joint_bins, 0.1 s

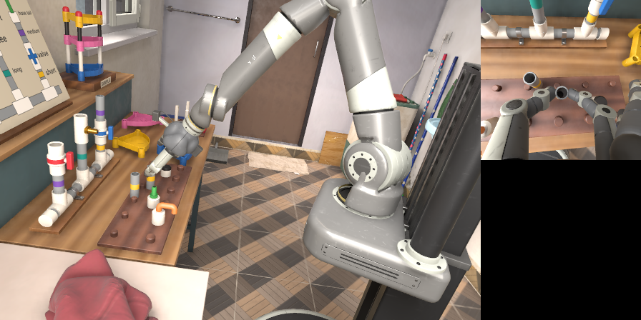R joints 28 24 32 127 70 -5 3, 634 39 72, 56 13 -82, 27 -96 4, 18, tips 0 -20 176, 30 121 160, 0 21 177, -30 121 160. Torso joints 646. Base. Camera 122 792 544, 29 -86 -42, -91 -38 15

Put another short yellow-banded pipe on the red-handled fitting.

121 125 120 128 128 133 128 4 128 129 127 128 126 129 128 127 127 128 126 129 128 128 128 128
